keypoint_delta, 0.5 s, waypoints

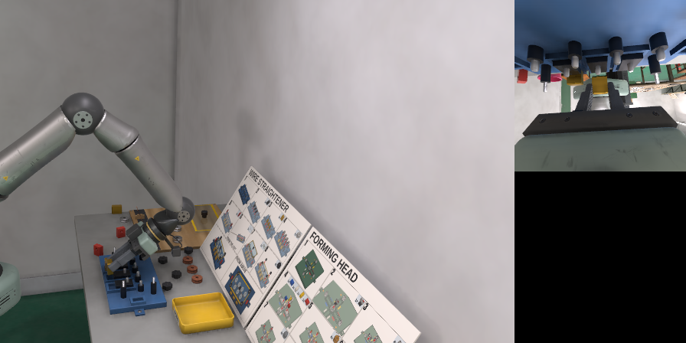R -329 751 1321, -75 60 -27, 34 0 -94, 27. Base. Camera 807, 2 33 94, 100 -7 0

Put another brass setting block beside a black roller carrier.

R501510500503498487494497513 B500500500
